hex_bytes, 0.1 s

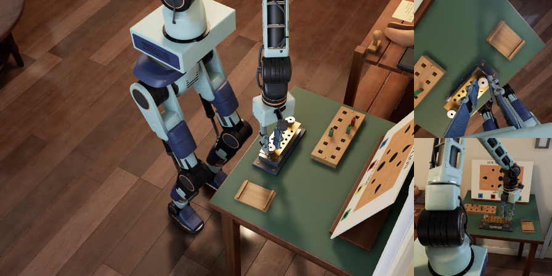R 112 1088 883, -1 100 -1, -91 -1 -42, 24. Base. Camera 1163, -5 76 64, 100 6 0

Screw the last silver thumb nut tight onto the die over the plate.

8008008008007FF986E61800800800
